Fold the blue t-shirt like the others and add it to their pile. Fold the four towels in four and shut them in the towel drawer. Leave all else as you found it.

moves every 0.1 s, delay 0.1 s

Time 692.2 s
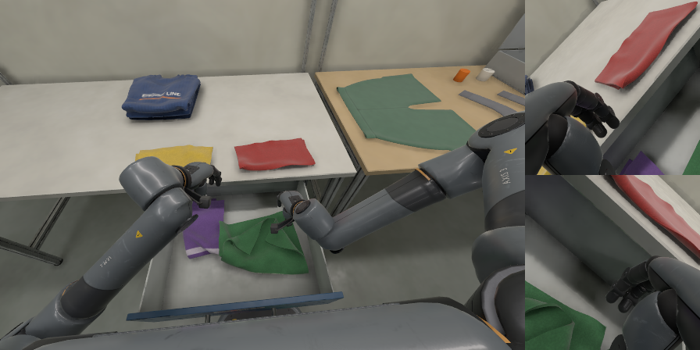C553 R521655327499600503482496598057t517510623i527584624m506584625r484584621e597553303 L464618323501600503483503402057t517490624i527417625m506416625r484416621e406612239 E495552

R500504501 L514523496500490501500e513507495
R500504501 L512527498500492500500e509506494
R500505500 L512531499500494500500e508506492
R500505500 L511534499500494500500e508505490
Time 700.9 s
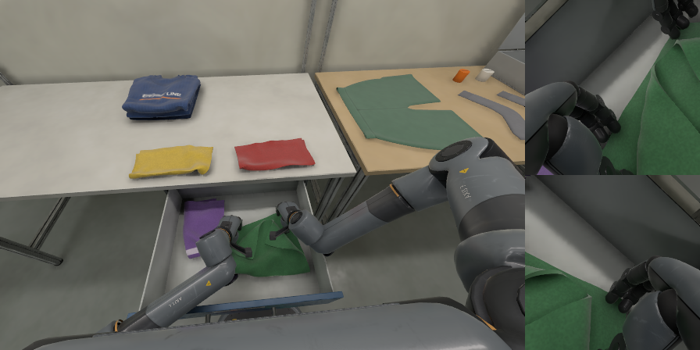C553 R521676329500600500482500598054t517511624i527582625m506581624r484581621e591567305 L475675316500600500491500400040t517483624i526426624m506426624r485426621e411616227 E495552

Ri500495500m500495500r500495500 Lt500495499i500504500m500505500r500505500
Rt500504500i500495500m500495500r500495500 Lt500495499i500504500m500505500r500505500
Rt500504500i499494500m500495500r500495500 Lt500495500i500504500m500505500r500505500
Rt500505499i499494499m500495500r500495500 Li500504500m500505500r500505500
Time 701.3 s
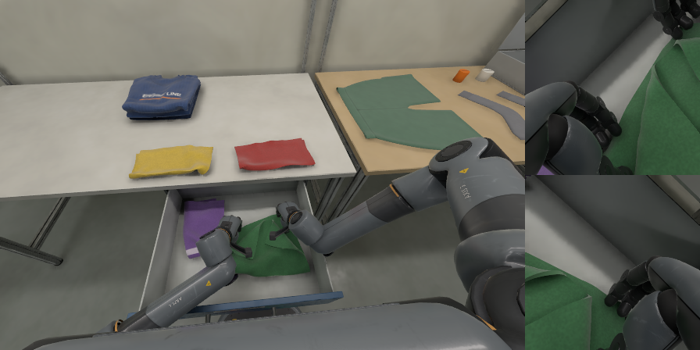C553 R521676329500600500482500598047t517512624i526577625m506575624r485575621e591567305 L476675316500600500491500400031t517478623i526430624m506432624r486432621e411616227 E495552

Ri499493499m500495500r500495500 Lt500496500i500504500m500505500r500505500
Rt500505500i499494500m500495500r500495500 Lt500495500i500504500m500505500r500505500
R501505500t500505500m500496500r500495500 Lt500495500i500504500m500505500r500505500
Rt500505500i500495500m500496500r500495500 Lt500495500i500504500m500505500r500505500
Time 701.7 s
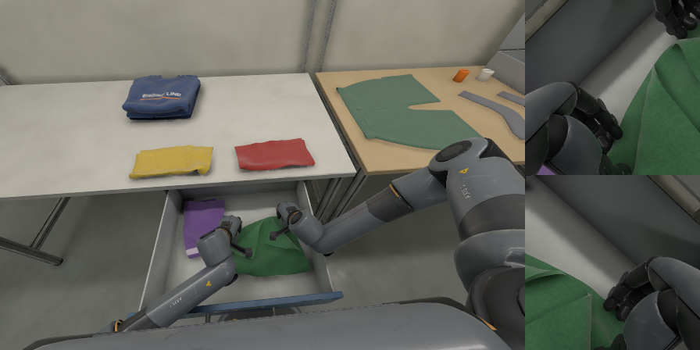C553 R521676329500600501482499598038t516515623i526570625m506569624r485569621e591567305 L476675316500600500491500400022t516475624i525434624m506438625r486438621e411616227 E495552

R502504500t501506500i499494499m500496500r500495500 Lt501495500i500504500m500505500r500505500
Rt501506500m500496500r500495500 Lt501494500i500504500m500505500r500505500
Rt501506500i500495500m500496500r500495500 Lt501494500i500504500m500505500r500505500
Rt500506500m500496500r500495500 Lt500494500i500504500m500505500r500505500
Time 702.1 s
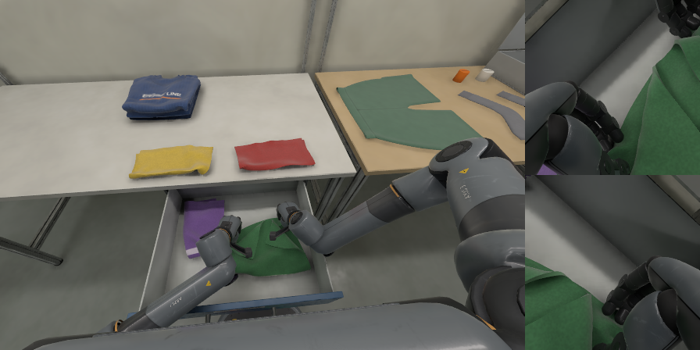C553 R521676329500600500482500598028t517519623i525564624m506564624r486562621e591567305 L476675316500600500491500400013t517470624i525438624m506444625r487444621e411616227 E495552

Rt500506500i500497500m500496500r500495500 Lt500494500i500504500m500506500r500505500
R501505501t500506500i500495500m500496500r500495500 Lt500493499i500505500m500506499r500505500
Rt500506500m500496501r500495500 Lt500498499i500505500m500506499r500505500
Rt501507500i500496500m500496501r500495500 Li499505500
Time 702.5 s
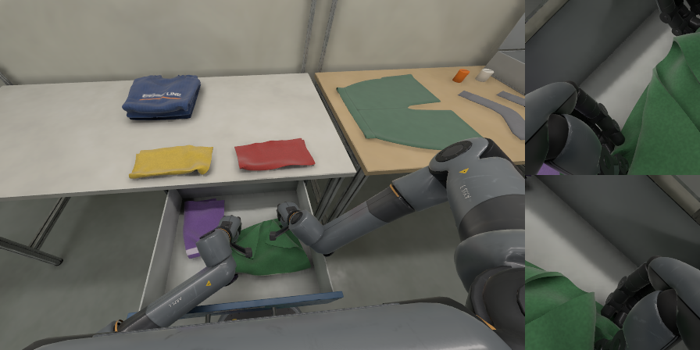C553 R521676329500600500482500598019t516524624i525560625m506559624r487556621e591567305 L476675316500600500491500400007t516468624i524442625m506448626r487450621e411616227 E495552

R502504500t501507500i500495500m500496500r500495500 Li499506499m500503498
Rt501507500i500495500m500495500r500495500 Li499507499
Rt500507500i500495500m500495500r500495500 Lt501496499i500504499m500503498
Rt500503500i499494500m500495500 Lt502481494i499510496m500507497
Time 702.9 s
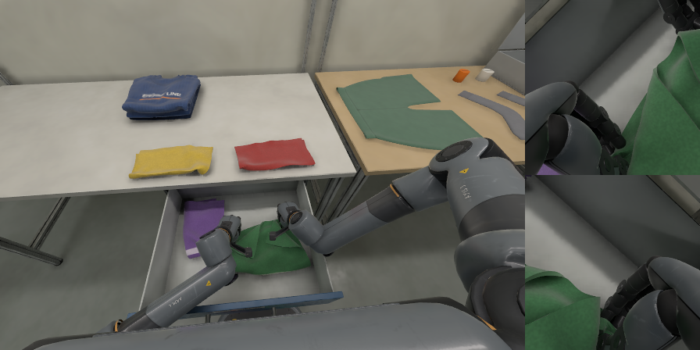C553 R521676329500600500482500598010t517528624i524556625m506554625r487550621e591567305 L476675317500600500491500400006t516470624i524446625m506449625r487452621e411616227 E495552

Ri499493499m500494500 Lt504466486i499517491m500511494
Rt501506499i500495499m500499500 Lt506457478i498523487m500514492
Rt502522494i499490496m500495497 Li498522488
Rt505538485i499482491m500491494
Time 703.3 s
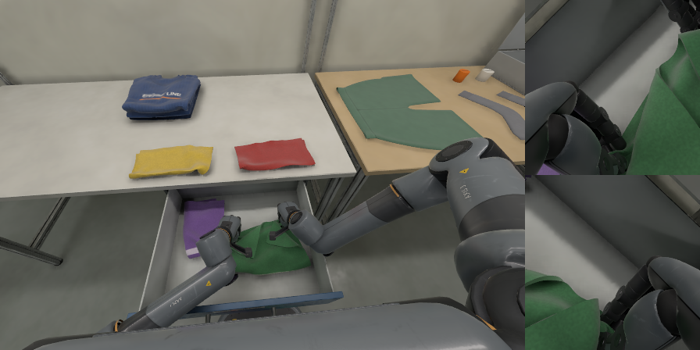C553 R521676329500600501482499598006t516528625i524551625m506551625r487548621e592567305 L476675316500600500491500400000t516465623i524448624m506450625r487452621e411616227 E495552

R502504500t507547476i498476487m500486492 Lt507460479i498522488m500515492
Ri498476487 L499505499
Rt507544477
Lt507460478i498523488
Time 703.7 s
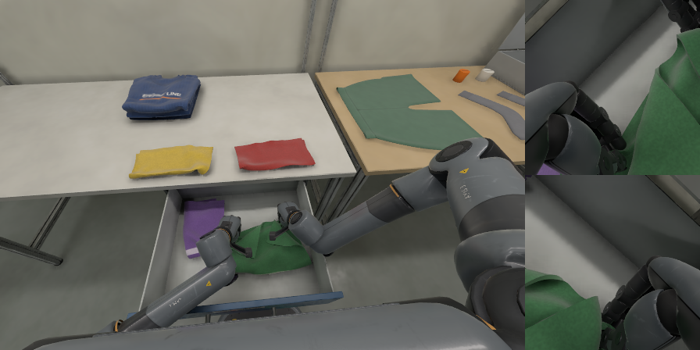C553 R521676329500600501482499598002t516533624i524551625m506552625r487548621e591567305 L476675316500600500491500400000t516465623i524448624m506449625r487452621e411616227 E495552

R502505500 L499506499
Ri498474486
L499505499
Rm500485492
R502504501
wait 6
R502505500
hold
hold
R502504501
hold
hold
hold
hold
R502505500
hold
hold
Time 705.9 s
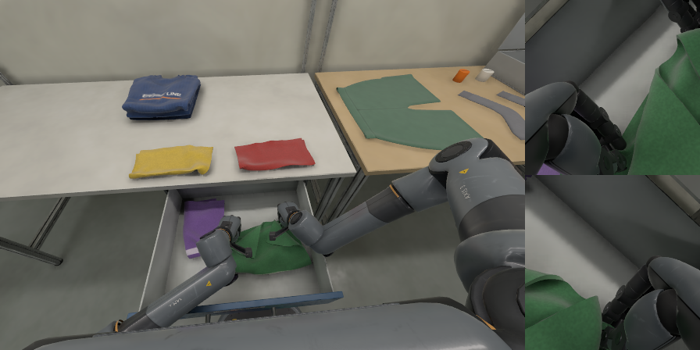C553 R521676329500600501482499598002t516533624i524551625m506552625r487548621e591567305 L476675317500600501491501400000t516465623i524448624m506449625r487452621e411616227 E495552

R502500501 L499501499
R502495500499500500500 L499496499499499501500
R502489501t507544477 L500490500
R501482500 L500483500499499500500
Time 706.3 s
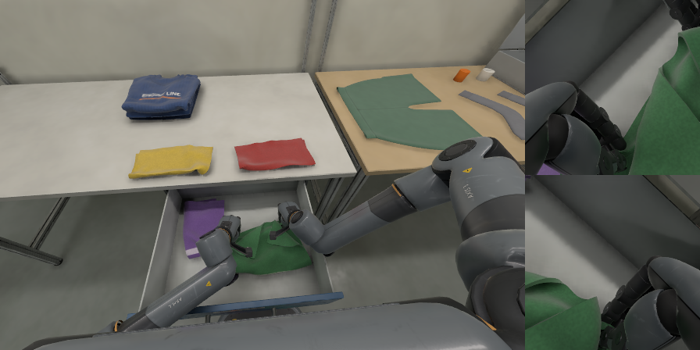C553 R521673328500600500482500598002t516533624i524551625m506552625r487548621e593565304 L476673316500600500492500400000t516465623i524448624m506449626r487452621e411616226 E495552

R501477499500500499500e505482501 L500478500499499500500
R501476499e504479502 L500476500500498500500i498523488
R500476500 L500476501
R500476499499500500500 L500476501500498501500
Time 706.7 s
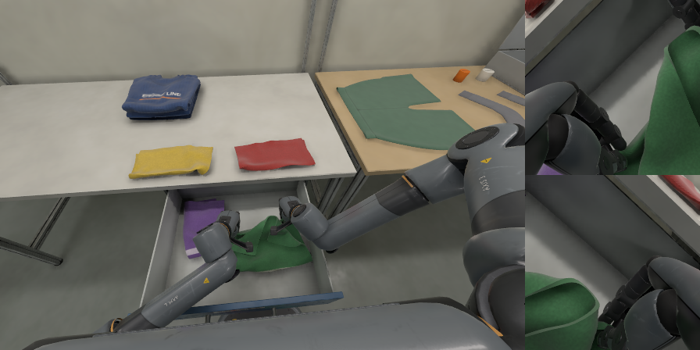C553 R522663328500600500483500598001t516533624i524551625m506552625r487548621e595558304 L476663316500600499495499400000t516465623i524448624m506449626r487453621e411616227 E495552

R500475498 L500475501t507459478
R500476497 L500476502500499500500
R500476497 L499476503500498500500m500516491
R500477497e505483497 L499476503i498524487e500500509
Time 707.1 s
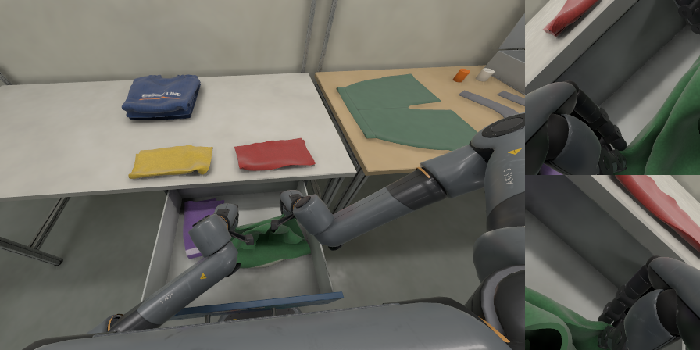C553 R522652327500600499483501598001t516533624i524551625m506552625r487548621e599551302 L475652317500600499497499400000t516465623i524448624m506449626r487453621e411616229 E495552

R500476496e504482497 L499476503500499500500e499499510
R500476495e505483495 L499476503500499500500
R500478495 L499478503499498500500e503501509
R499481496 L499480503e504499508
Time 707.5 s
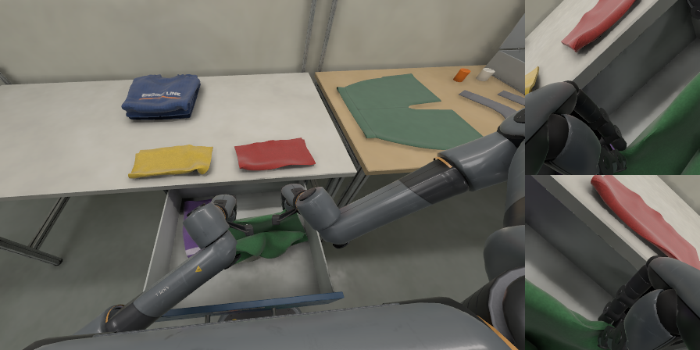C553 R522642325500600499483501598001t516533624i524551625m506552625r487548621e601543300 L475641318500600499500499400000t516465623i524448624m506449626r487453621e412616233 E495552

R499485497 L499484503500499501500e503499506
R500490498 L499490502e502501505
R500494499 L500494501e500501503
hold
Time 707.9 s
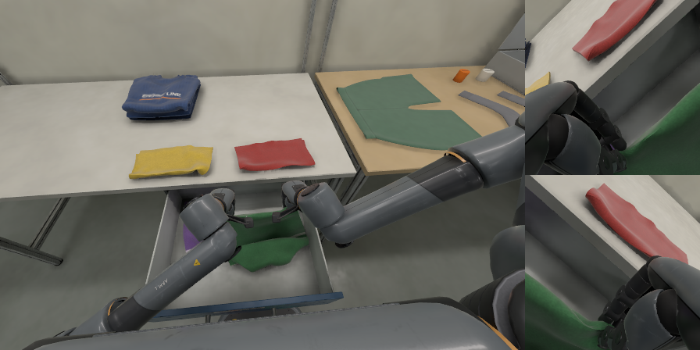C553 R521637324500600499483501598001t515533624i524551625m506552625r487548621e602541299 L474637319499600499500499400000t516465623i524448624m506449626r487453621e413617235 E495552

hold
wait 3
L500501500
hold
hold
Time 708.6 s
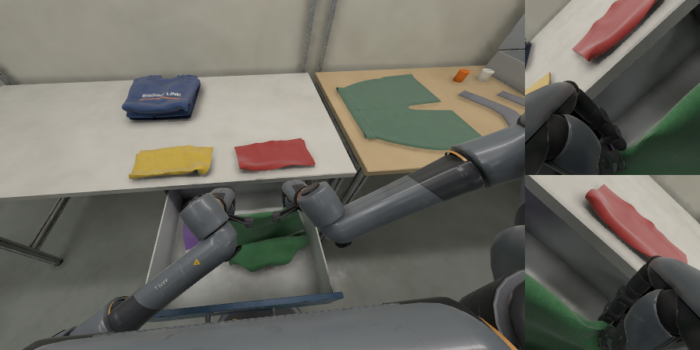C553 R521637324500600499483501598001t515533624i524551625m506552625r487548621e602540299 L474637319499600499501499400000t516465623i524448624m506449626r487453621e413617235 E495552

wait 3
L499500501
R500500501 B499500500
R500500502 L500500502 B498500500
R500500503 L500500503 B496500500
R500500504 L499499505 B495500500
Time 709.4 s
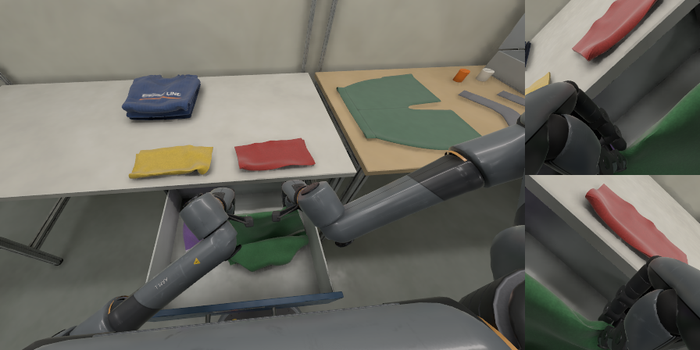C553 R521637325500600499483501598001t516533624i524551625m506552625r487548621e602540299 L474637319499600499500499400000t516465623i524448624m506449626r487453621e413617235 E495552

R499500505 L499499506 B494500500
R499499507 L499500507 B493500500
R499500508 L499500508 B492500500
R500500509 L500500508 B491500500
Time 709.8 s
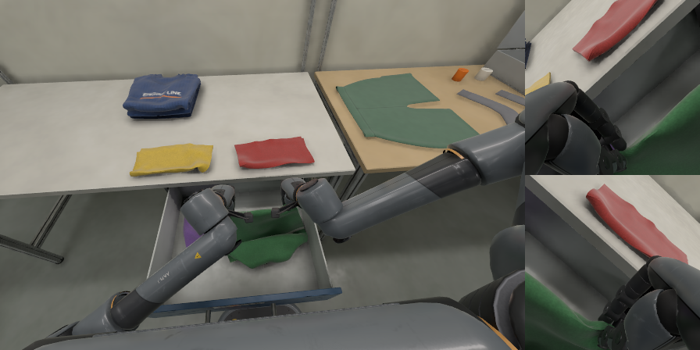C553 R521637328500600499483501598001t516533624i524551625m506552625r487548621e601540299 L474637322499600499501499400000t516465623i524448624m506449626r487453621e413617237 E495552

R499499509 L500500509 B490500500
R499499510 L499499511 B489500500
R499500512 L498499512 B488500500
R499500512 L499500512 B487500500
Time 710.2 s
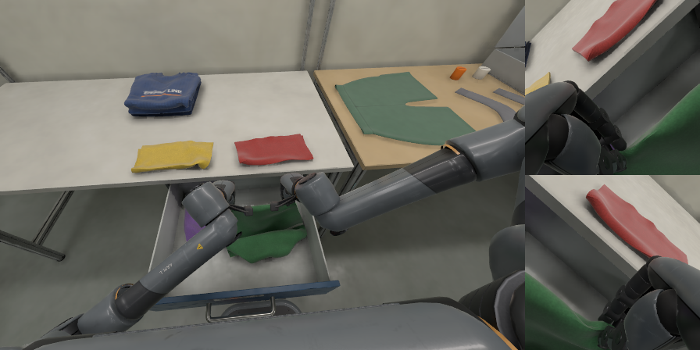C553 R520637332500600499483501598001t515533624i524551625m506552625r487548621e600540300 L474637327499600499500499400000t516465623i524448624m506449626r487453621e414617241 E495552

R499500512 L499500513 B487500500
R499499514 L499499514 B486500500
R498499515 L498500514 B485500500
R499500515 L498500515 B484500500
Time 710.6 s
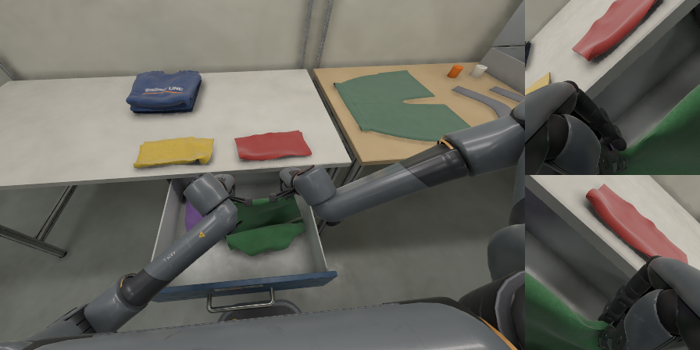C553 R520637338500600499483501598001t515533624i524551625m506552625r487548621e599540300 L473637333499600499500499400000t516465623i524448624m506449626r487453621e416616245 E495552

R499500514 L499500515 B484500500
R499499515 L499499516 B484500500
R499499517e494496504 L498499516501499500500 B484500500
R498500516 L498499516 B483500500
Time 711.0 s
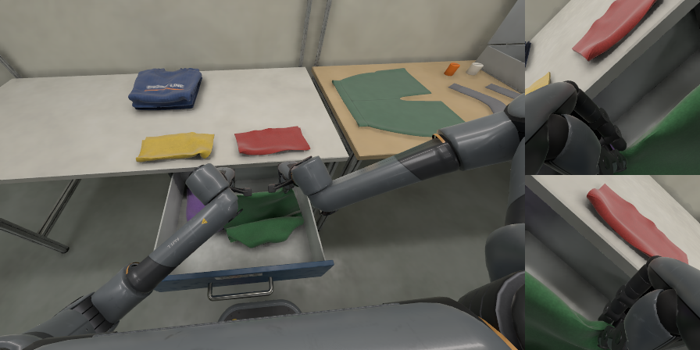C553 R519637345500600499483501598001t515533624i524551625m506552625r487548621e597539302 L472637340499600499500499400000t516465623i524448624m506449626r487453621e417616250 E495552

R498500516 L498500516e500496512 B483500500
R498499516 L498499516 B483500501
R499499516 L498500516 B484500501
R499500516 L499500516 B484500500
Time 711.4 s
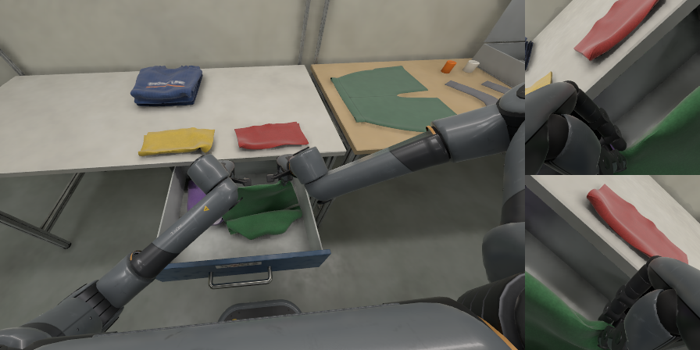C553 R519637352500600499483501598001t515534624i524551625m506552625r487548621e594539304 L472637347499600499501499400000t516465623i524448624m506449626r487453621e418614255 E495552

R499500516 L499500516 B483500500
R499500515 L498499516 B483500500
R498499514 L498499515 B484500500
R498499515e491498505 L498499514 B485500500
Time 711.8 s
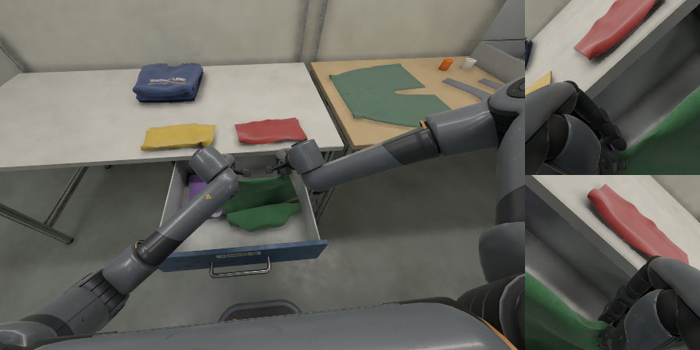C553 R518637359500600499483501598001t515534624i524551625m506552625r487548621e592539306 L471637354499600499501499400000t516465623i524448624m506449626r487453621e419613260 E495552

R499500515 L499500514 B486500500
R499500513 L499500514 B486500500
R499500513 L498500513 B487500500
R499499511 L498499511 B488500500
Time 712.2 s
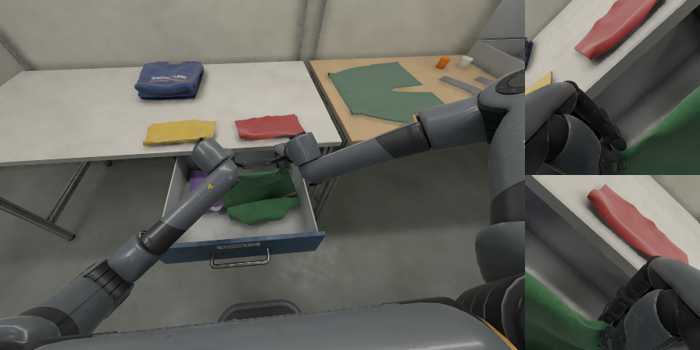C553 R518637365500600499483501598001t515534624i524551625m506552625r487548621e589539307 L471637360499600499501499400000t516465623i524448624m506449626r487453621e421611264 E495552

R499499511 L499500511 B488500500
R499500511 L499500511 B489500500
R499500509 L499499509 B491500500
R499500508 L499499508 B491500500
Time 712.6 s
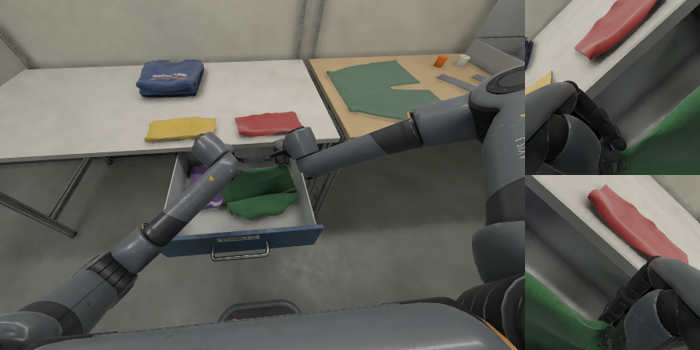C553 R517637370500600499483501598001t515534624i524551625m506552625r487548621e587539309 L470637365499600499501499400000t516465623i524448624m506449626r487453621e422610268 E495552

R500500507 L499500508 B492500500
R500499506 L500500506 B494500500
R500500505 L500500505 B495500500
R500500504 L499500504 B496500500
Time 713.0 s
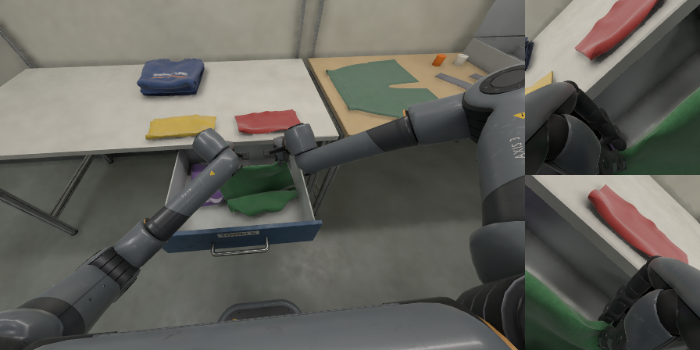C553 R517637373500600499483501598001t515534624i524551625m506552625r487548621e586539310 L470637368499600499501499400000t516465623i524448624m506449626r487453621e422609270 E495552

R500500502 L499499503 B497500500
R499500501
hold
R500500500
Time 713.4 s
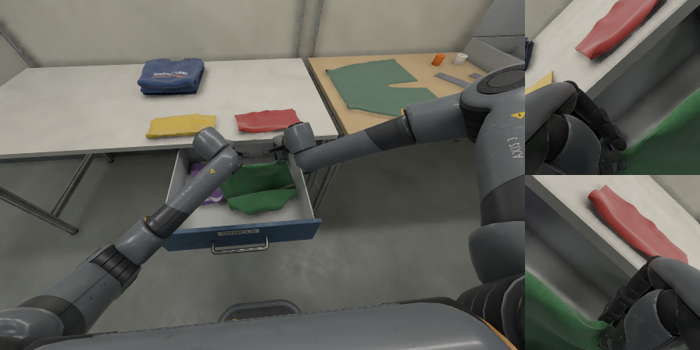C553 R517637374500600499483501598001t515534624i524551625m506552625r487548621e586540310 L470637369499600499501499400000t516465623i524448624m506449626r487453621e422609271 E495552

hold
L500500500
hold
hold
R499494500 L499494500
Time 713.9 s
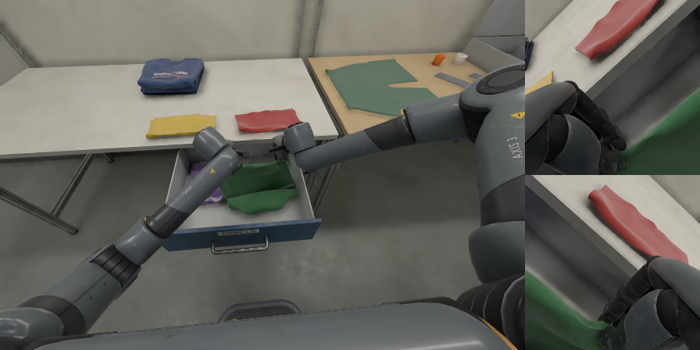C553 R517637374500600499483501598001t515534624i524551625m506552625r487548621e586539310 L470637369499600499501499400000t516465623i524448624m506449626r487453621e422609270 E495552

R499486500501500500500 L499487500501500500500
R499478500 L499478500
R499473500501500500500 L498472500501500500500
R497468500502500500500e504480494 L498468501502500500500
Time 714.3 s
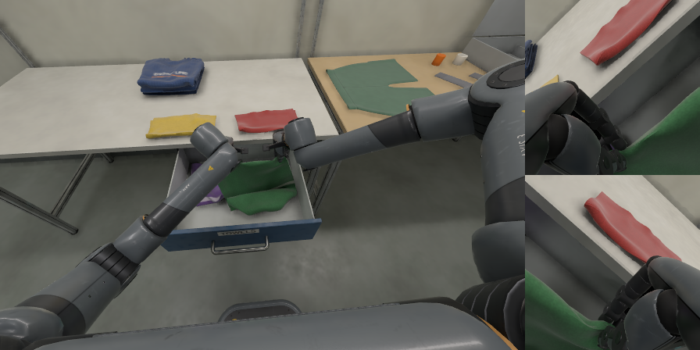C553 R516630374500600500483500598001t515534624i524551625m506552625r487548621e587535308 L469630369499600500501500400000t516465623i524448624m506449626r487453621e422607272 E495552

R497465500e503477493 L498465501502500500500
R497463500501500500500e504478492 L498464500
R498463500502500500500m500484492e503480492 L497464500502500500500
R498464500502499500500e504481491 L498464500
